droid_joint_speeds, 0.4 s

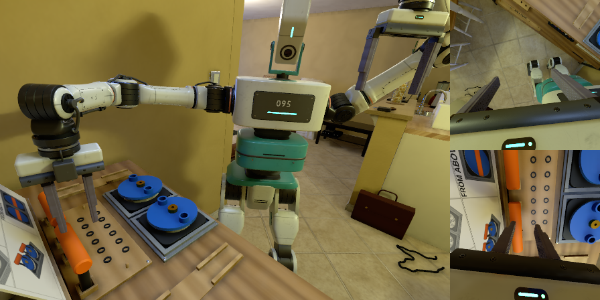R joints 98 64 -95 70 -87 94 -33, 501 -494 934, -1 1 -100, -64 77 2, 46. L joints 156 44 -104 98 142 -115 60, 294 220 1249, 0 0 -100, 0 -100 0, 128. Torso joints 329. Base. Camera 866 -182 1272, -93 0 -37, -3 100 7

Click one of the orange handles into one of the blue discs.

[-0.04, -0.23, 0.02, -0.37, 0.00, -0.02, -0.48, 0.64, 0.00, 0.00, 0.00, 0.00, 0.00, 0.00, 0.00, 0.00, 0.000, 0.000, 0.000, 0.000]
